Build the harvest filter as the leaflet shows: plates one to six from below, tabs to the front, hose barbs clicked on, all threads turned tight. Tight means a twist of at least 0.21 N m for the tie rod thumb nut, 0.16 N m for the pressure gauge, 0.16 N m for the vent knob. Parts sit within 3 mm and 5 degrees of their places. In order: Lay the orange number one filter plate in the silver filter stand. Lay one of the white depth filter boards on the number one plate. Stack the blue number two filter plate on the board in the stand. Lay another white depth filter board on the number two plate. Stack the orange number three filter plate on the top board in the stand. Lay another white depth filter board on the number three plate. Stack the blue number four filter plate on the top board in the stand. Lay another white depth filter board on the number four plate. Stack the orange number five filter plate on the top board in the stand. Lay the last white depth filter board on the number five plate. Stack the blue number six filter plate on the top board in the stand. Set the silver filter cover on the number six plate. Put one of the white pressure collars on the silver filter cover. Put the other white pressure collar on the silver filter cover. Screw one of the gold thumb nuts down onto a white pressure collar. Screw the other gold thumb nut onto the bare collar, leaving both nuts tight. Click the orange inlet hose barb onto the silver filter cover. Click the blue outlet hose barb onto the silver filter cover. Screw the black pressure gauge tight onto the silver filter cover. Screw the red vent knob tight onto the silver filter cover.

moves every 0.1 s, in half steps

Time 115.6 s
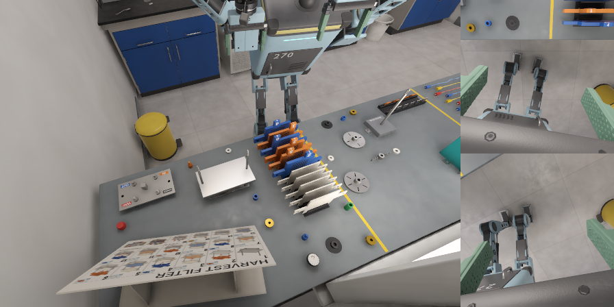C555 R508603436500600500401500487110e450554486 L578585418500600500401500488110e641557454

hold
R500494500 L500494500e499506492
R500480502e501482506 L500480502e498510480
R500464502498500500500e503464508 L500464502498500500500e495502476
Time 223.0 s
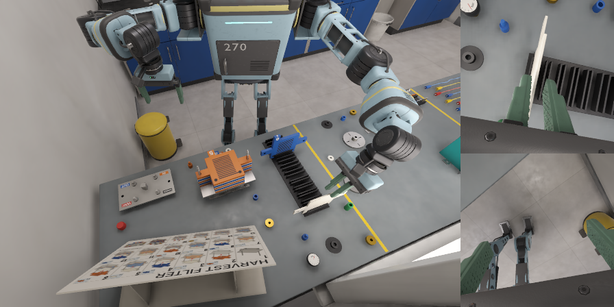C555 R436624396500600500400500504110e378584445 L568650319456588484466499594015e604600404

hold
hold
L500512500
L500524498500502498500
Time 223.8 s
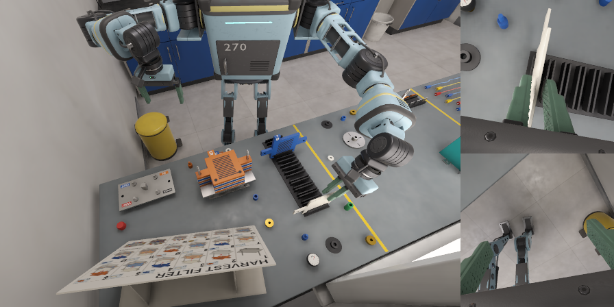C555 R436624396500600500400500504110e378584445 L567656318457589485466500594015e602603403

hold
L500500500
L500500500500500500485
hold
hold
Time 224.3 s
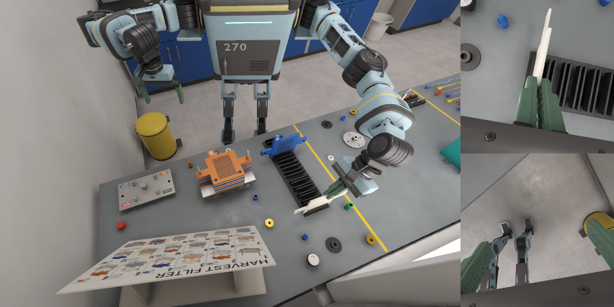C555 R436624396500600500400500504110e378584445 L568656318457589485466500594003e602603403

hold
L500494500
L500468500
L500438500
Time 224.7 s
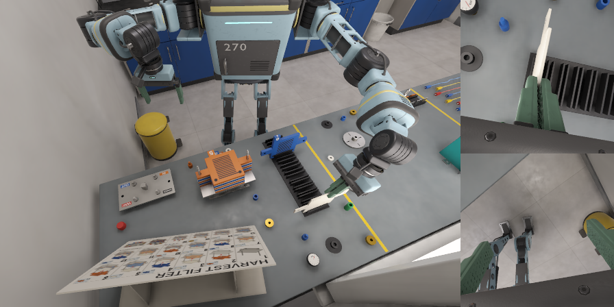C555 R436624396500600500400500504110e378584445 L568651318457589484466500594003e602601403

L498412500
L492398498
L486394501498500500500e502444498
L482400503494500498500
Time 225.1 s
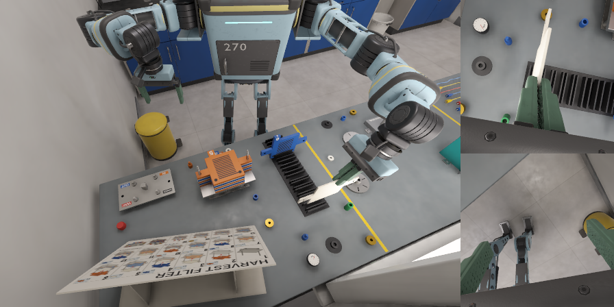C555 R436624396500600500400500504110e378584445 L565629318457589483466502594003e603591403

L474422509486500495500
L463448520480500493500
L457466526476500491500
L451482530470500489500
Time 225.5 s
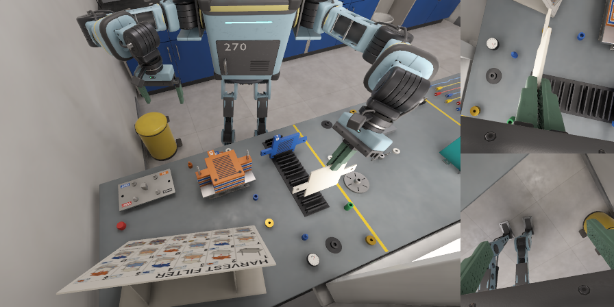C555 R436624396500600500400500504110e378584445 L557618323463587468466519592003e612587407

L445494532466500489500
L443498534465502487500e533496519
L446500536465502487500
L446500536467500487500
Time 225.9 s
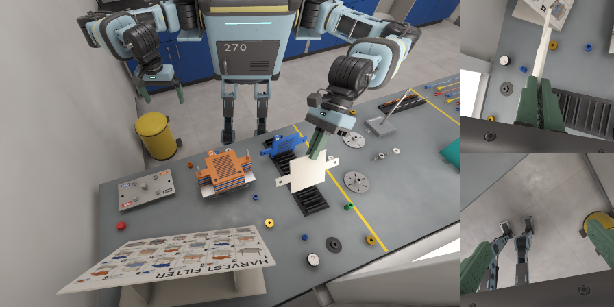C555 R436624396500600500400500504110e378584445 L546618331471579445470546583003e619586410

L443500534467500487500
L443502532465502487500
L445504530465502487500
L443506530465500487500
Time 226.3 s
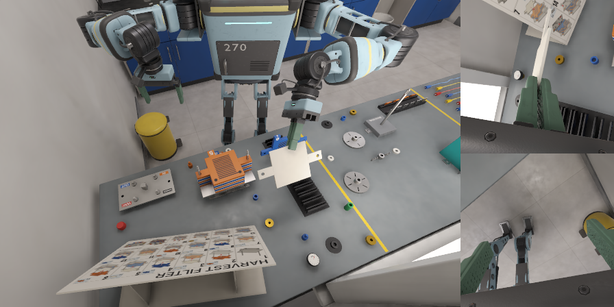C555 R436624396500600500400500504110e378584445 L533619338477564427476569568003e618587409

L437510531463500488500
L429514533463500488500e445518474
L423522533465500487500e431522471
L415526532465500487500e417530470
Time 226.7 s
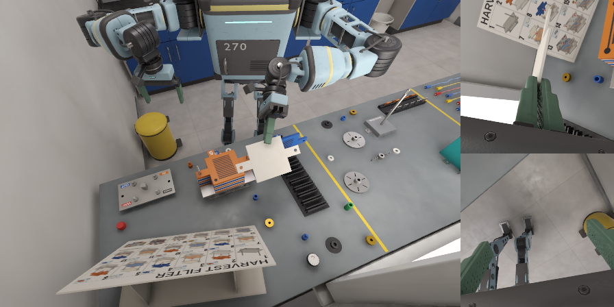C555 R436624396500600500400500504110e378584445 L517623346482544412483587547003e606592404

L411536530467498487500e403538470
L409534528469498487500e395536477
L409538530472500489500e393538487
L411536528472500489500e396538495
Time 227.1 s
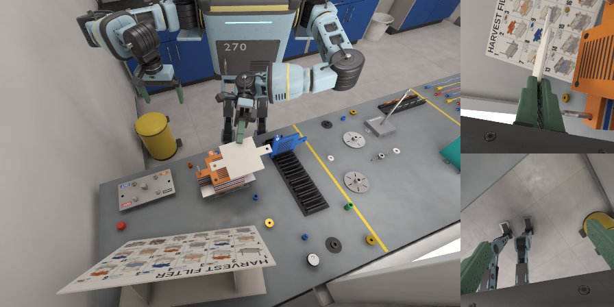C555 R436624396500600500400500504110e378584445 L497631352486524404490596525003e584600399

L421534525474500491500e404534502
L435530521480500493500
L456518512486502495500
L482508505
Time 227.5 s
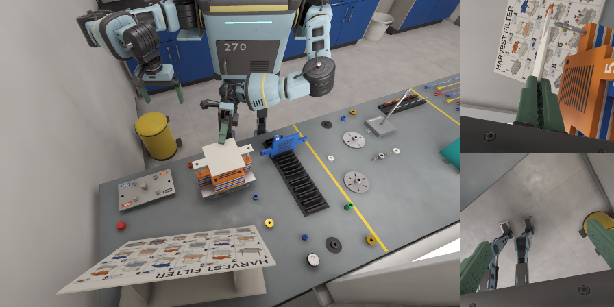C555 R436624396500600500400500504110e378584445 L485636356486511402495599512003e566606400

hold
L502500500
hold
L500504500
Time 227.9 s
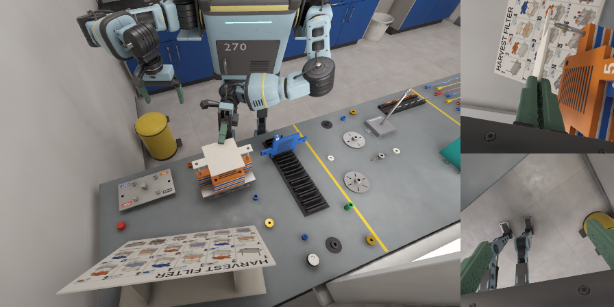C555 R436624396500600500400500504110e378584445 L485636356486511402495599512003e566607400

L500510500502498498500
L500516500
L500518500
L500520500
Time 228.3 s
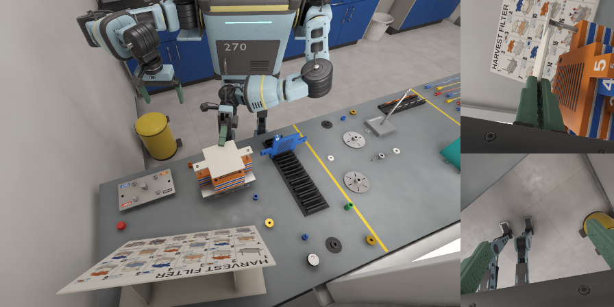C555 R436624396500600500400500504110e378584445 L485639356487512402496599513003e566608401

L500524500
L500528500
L500532500
L500532500e492514504
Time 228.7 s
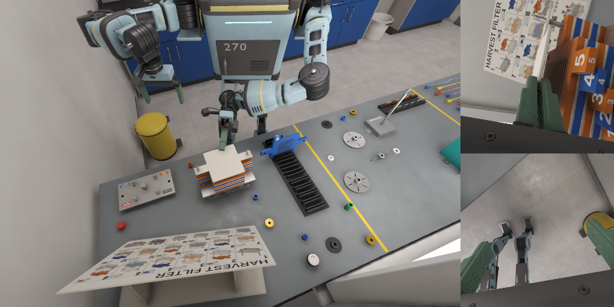C555 R436624396500600500400500504110e378584445 L485646356487512402496599513003e565612402

L500528500e492510504
L500516500
hold
hold
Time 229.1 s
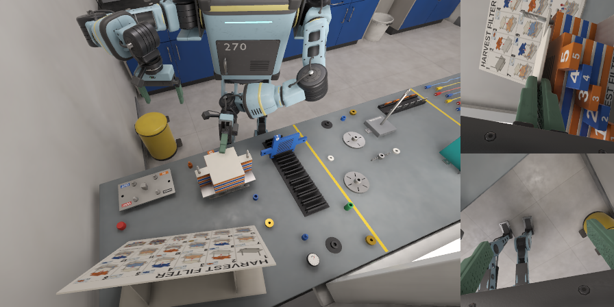C555 R436624396500600500400500504110e378584445 L485649356487512402496599513003e564614403

L500500500
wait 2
L500500500500500500510
L500500500500500500506
hold
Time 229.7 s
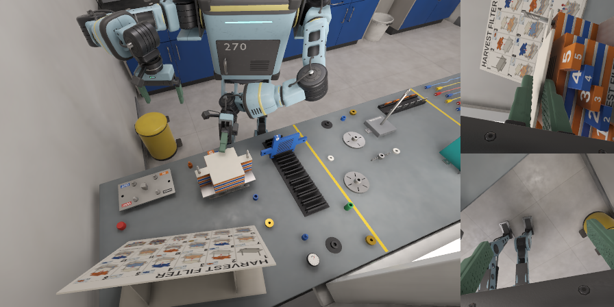C555 R436624396500600500400500504110e378584445 L485649356487512402496599513008e564613403

hold
L496500508
L491500524
L491496534504500502500
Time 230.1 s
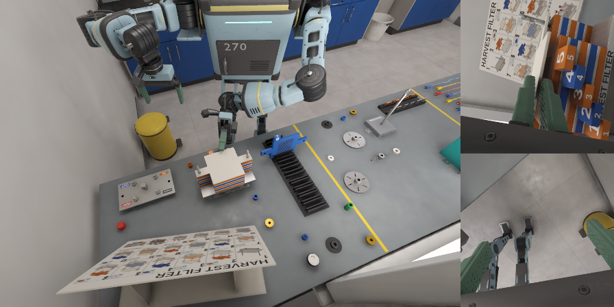C555 R436624396500600500400500504110e378584445 L484649360487513402496599513008e563614403

L499488534512500505500
L511480528520500509500
L525474517527500513500
L531472513529502515500e552476488
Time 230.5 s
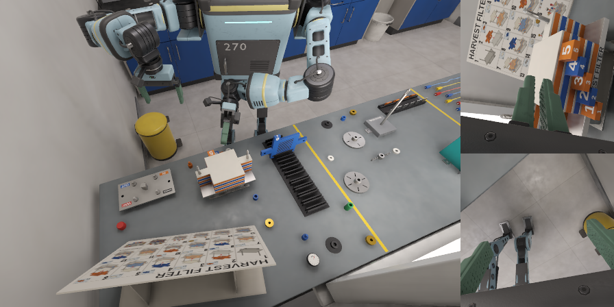C555 R436624396500600500400500504110e378584445 L487644365485528405488595530008e568613402

L532470511531502515500
L532468511533502515500
L532466511533502515500
L532468511531502515500
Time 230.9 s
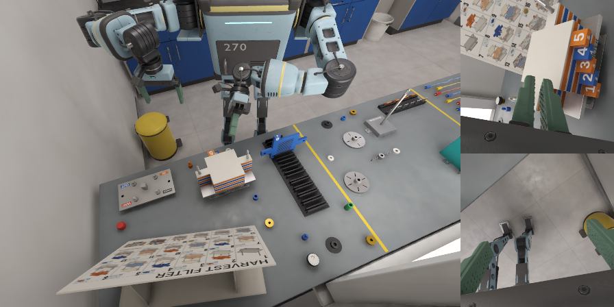C555 R436624396500600500400500504110e378584445 L495637367479548415479583552008e581608400

L532472511531502515500
L536478510533502515500
L538482510533502515500
L542488508531502515500
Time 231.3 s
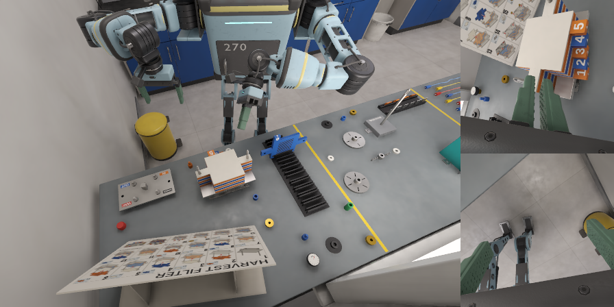C555 R436624396500600500400500504110e378584445 L503632370471565429472565571008e594606402

L546494506531502515500
L548498506533500515500e565494521
L550502506533502513500
L552506504531502515500
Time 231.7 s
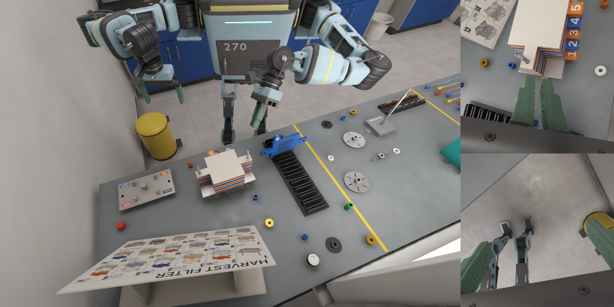C555 R436624396500600500400500504110e378584445 L514632371463576447467543584008e608606406

L552510504533502515500
L552508504533502515500
L554508504531502515500
L554514504531502515500
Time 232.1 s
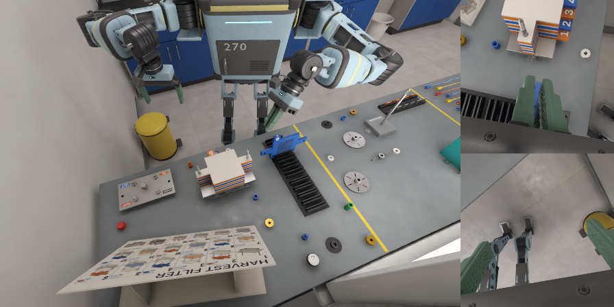C555 R436624396500600500400500504110e378584445 L526634372453582467465517592008e621607414

L550520506531502513500
L540530504524502511500
L524544501514500507500
L510542502506500502500
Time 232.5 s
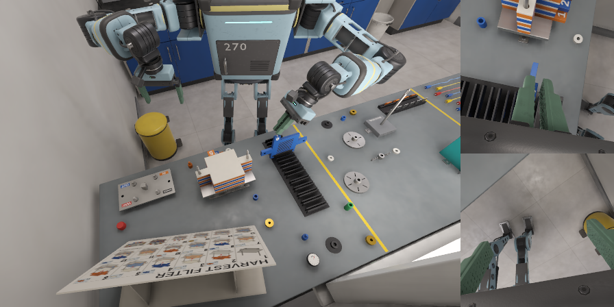C555 R436624396500600500400500504110e378584445 L533642372447583480465500594008e628610420

L504522500502500500500
hold
hold
L500500500500500500514
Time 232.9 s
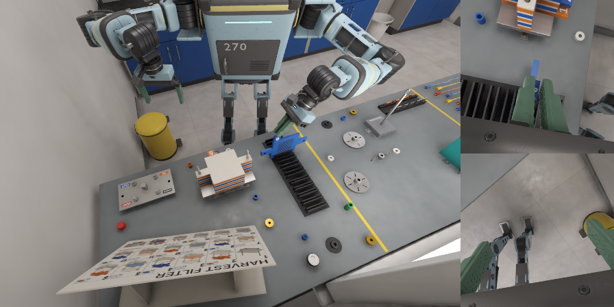C555 R436624396500600500400500504110e378584445 L533643372447583481465500594008e629612421

hold
hold
hold
hold
L500512502500502500500
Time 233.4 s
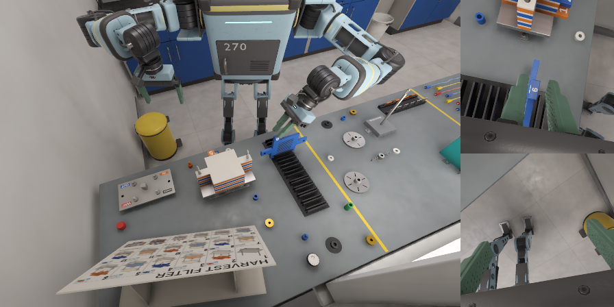C555 R436624396500600500400500504110e378584445 L533643372447583481465500594022e629612421

L500528502
L500536502
L500536500e500508502
L500522500500500498500
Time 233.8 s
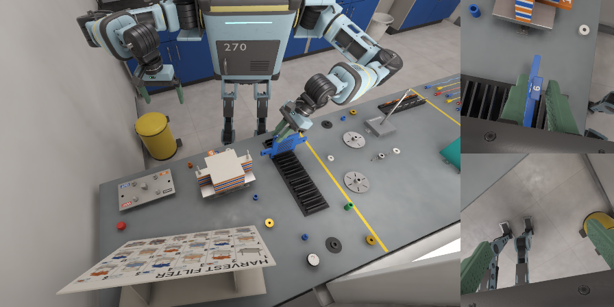C555 R436624396500600500400500504110e378584445 L533651373447583481466500594022e629614422

hold
L500498500
hold
L500502500500500500478
hold
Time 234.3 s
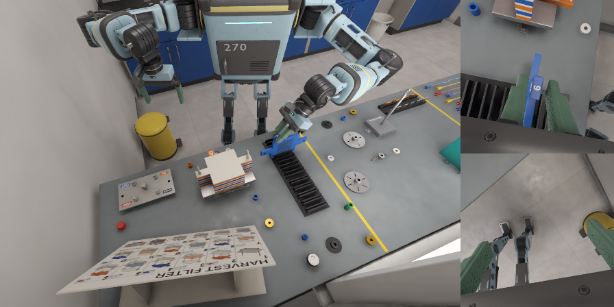C555 R436624396500600500400500504110e378584445 L533651373448583481466500594020e629614422

hold
hold
L500496500
L500470500
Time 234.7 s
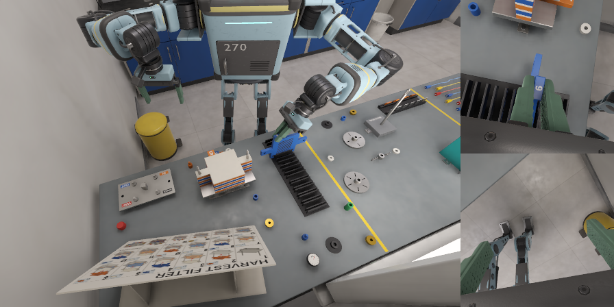C555 R436624396500600500400500504110e378584445 L533650373448583481466500594009e629614422

L500440500
L496416498
L492400498
L490394496498500500500
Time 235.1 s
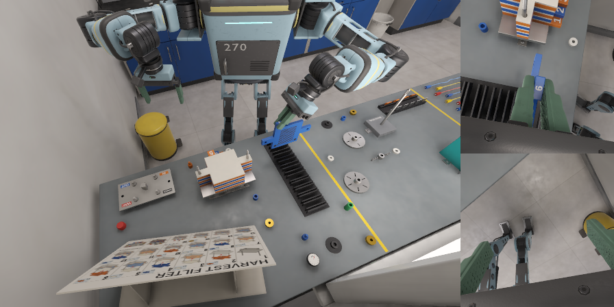C555 R436624396500600500400500504110e378584445 L532631372448583481466500594009e628607418

L486396497496500500500e481448475
L474414497486500495500
L464436498474500489500
L460466498467500487500
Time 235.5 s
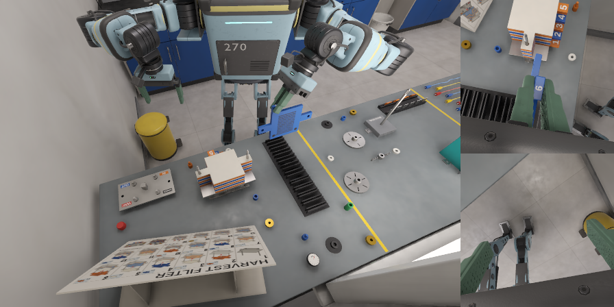C555 R436624396500600500400500504110e378584445 L526614372452582469467516593009e622597413

L460486498466500489500
L462500498465500487500
L462502498465500487500
L462502498465500487500
